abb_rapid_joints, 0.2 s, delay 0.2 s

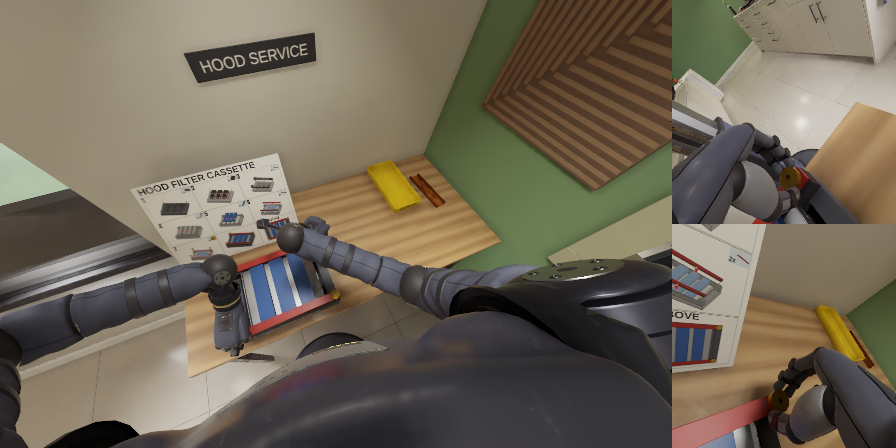R joints 21 6 -52 93 -17 -100 87, 476 -57 87, 0 0 -100, 76 -65 0, 22, tips 14 28 125, 24 64 125, 6 64 125, -10 43 56, -22 42 51. L joints 55 44 -100 111 84 -89 -125, 257 203 87, 0 -2 -100, 97 -25 0, 21, tips 14 -27 124, 24 -63 125, 5 -62 125, -10 -43 56, -22 -42 51. Torso joints 929. Base. Head -18 58. Camera 116 -21 745, 50 -16 -85, -31 -95 0
T_ROB_R: MoveAbsJ [20.6,6.3,-52.4,92.8,-17.3,-100.4,87.1], vmax, fine, tool0;
T_ROB_R: g_MoveTo 21.8;
T_ROB_R: Set_thumb [14.4,27.5,124.6];
T_ROB_R: Set_index [23.9,64.3,125.1];
T_ROB_R: Set_middle [5.9,64.3,125.1];
T_ROB_R: Set_ring [-9.9,43.2,56.4];
T_ROB_R: Set_little [-21.9,41.7,50.7];
T_ROB_L: MoveAbsJ [54.6,44.1,-99.6,111.3,84.1,-88.8,-124.7], vmax, fine, tool0;
T_ROB_L: g_MoveTo 20.5;
T_ROB_L: Set_thumb [14.4,-26.6,124.1];
T_ROB_L: Set_index [24.1,-62.6,125.5];
T_ROB_L: Set_middle [5.4,-61.6,124.7];
T_ROB_L: Set_ring [-10.5,-43.1,56.0];
T_ROB_L: Set_little [-22.2,-42.1,50.5];
Set_torso [928.6];
Set_base [0.0,0.0,0.0];
Set_head [-18.1,58.0];

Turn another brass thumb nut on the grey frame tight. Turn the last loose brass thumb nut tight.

T_ROB_R: MoveAbsJ [21.4,16.5,-56.4,100.4,-8.0,-85.8,70.8], vmax, fine, tool0;
T_ROB_R: g_MoveTo 30.9;
T_ROB_R: Set_thumb [14.4,23.6,124.6];
T_ROB_R: Set_index [24.0,68.6,125.1];
T_ROB_R: Set_middle [5.9,68.2,125.2];
T_ROB_R: Set_ring [-10.2,43.1,55.8];
T_ROB_R: Set_little [-21.4,41.4,51.0];
T_ROB_L: MoveAbsJ [50.8,50.7,-93.8,111.0,89.3,-79.4,-111.2], vmax, fine, tool0;
T_ROB_L: g_MoveTo 29.6;
T_ROB_L: Set_thumb [14.4,-22.6,124.1];
T_ROB_L: Set_index [24.3,-67.5,125.6];
T_ROB_L: Set_middle [5.4,-66.6,125.0];
T_ROB_L: Set_ring [-10.7,-43.3,56.0];
T_ROB_L: Set_little [-21.8,-42.1,50.5];
Set_base [-0.1,0.0,0.0];
Set_head [-18.2,57.9];
